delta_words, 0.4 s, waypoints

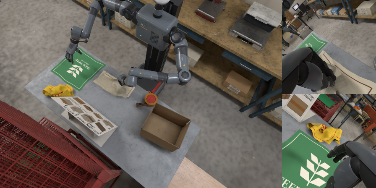R -470 1168 859, 2 100 1, -59 2 -81, 92, tips 17 -8 123, 29 101 125, 6 101 125, -17 101 122. L -54 1178 635, 0 100 0, 64 0 -77, 0, tips 15 -43 124, 24 -49 125, 6 -52 127, -13 -47 121. Base. Camera 1299, 6 91 42, 100 -7 0

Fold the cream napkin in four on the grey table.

R left 1 down 1 near 1 tipnear 1 close 1t500500500i500500500m500499500r500500500 L left 22 up 19 near 49 cw 6t505472487i499517492m500511494r500500500 B500500500
